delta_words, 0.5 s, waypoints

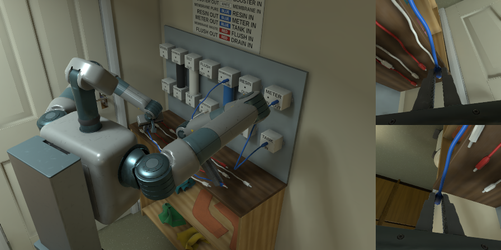R 114 932 1061, 52 77 -37, 59 0 81, 15. L -240 934 1506, -24 77 59, -92 0 -39, 14. Base. Camera 1042, -1 52 85, 100 2 0

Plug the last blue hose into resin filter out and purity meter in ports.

R right 46 up 176 near 31 ccw 23 close 15 L right 93 up 161 near 89 cw 23 close 14 B500500500
